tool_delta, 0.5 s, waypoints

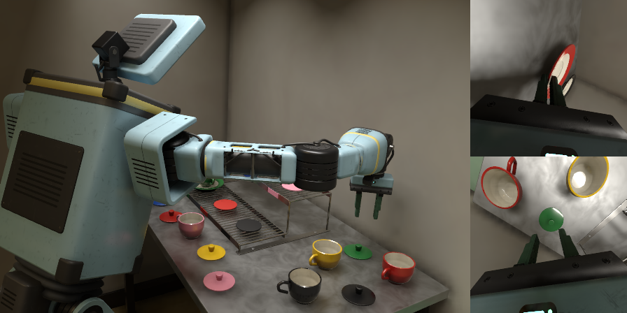R 398 523 1068, 0 100 -1, -98 0 21, 40. L -302 636 1708, 23 60 76, 17 -80 58, 7. Base. Camera 666, 1 32 95, 100 -3 0

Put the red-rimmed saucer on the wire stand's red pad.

R499500500 L500519491496501501493 B500500500
